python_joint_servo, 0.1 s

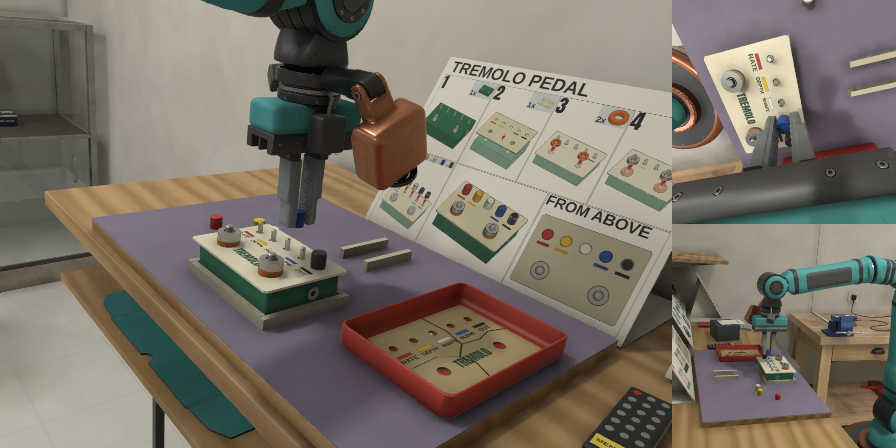R joints -13 1 100 0 80 95, 645 140 105, -1 1 -100, 99 14 0, 15. Camera 354 -377 312, 52 78 -34, 85 -52 11
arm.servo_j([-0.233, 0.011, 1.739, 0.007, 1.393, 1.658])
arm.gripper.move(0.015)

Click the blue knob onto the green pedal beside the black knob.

arm.servo_j([-0.208, 0.009, 1.759, 0.001, 1.375, 1.634])
arm.gripper.move(0.000)
